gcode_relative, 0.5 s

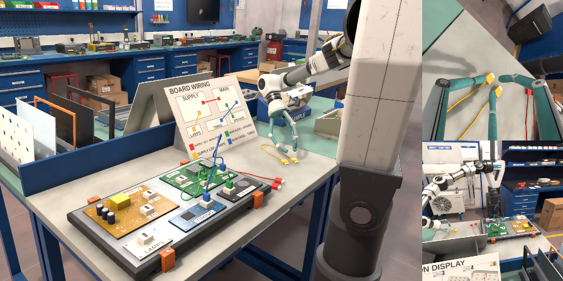R 242 -599 897, -51 48 -71, 33 87 35, 29, tips 0 -21 200, 18 10 199, -18 11 199. Base. Camera 35 580 1377, 39 -84 -37, -90 -43 2

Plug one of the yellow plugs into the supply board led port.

G91 G1 X-2.1 Y1.0 Z-3.2 A0.0 B0.0 C0.0 S28.8
M100 (base) 0.1 0.3 0.0
